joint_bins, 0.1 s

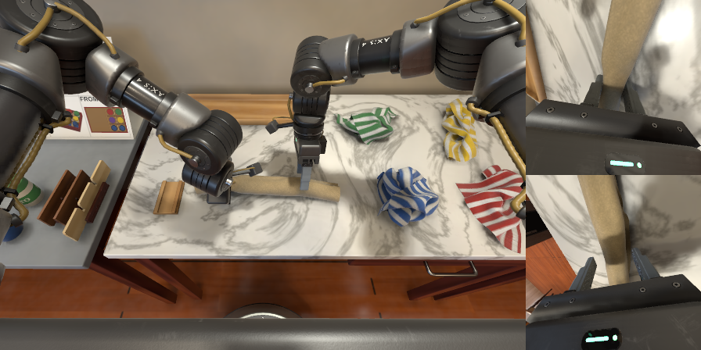R joints 100 7 -120 85 -68 32 -104, 487 -104 875, -34 0 -94, 94 -1 -34, 64. L joints 99 6 -122 122 -70 -33 115, 478 99 851, 46 0 -89, -89 1 -46, 35. Torso joints 705. Base. Head 0 54. Camera 123 0 1391, 58 0 -81, 0 -100 0

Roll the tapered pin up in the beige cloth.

130 132 131 144 130 109 141 149 128 128 128 128 128 128 128 75 128 128 128 128 128 128
